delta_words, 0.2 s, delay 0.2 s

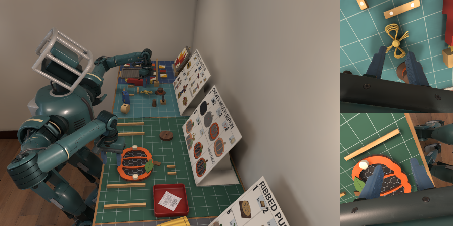R -206 756 764, 0 100 0, -99 0 14, 49. L -125 794 1532, -1 100 0, 46 0 89, 36. Base. Camera 863, 2 55 83, 100 -4 0

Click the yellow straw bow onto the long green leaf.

R right 0 L left 1 down 12 tipaway 0
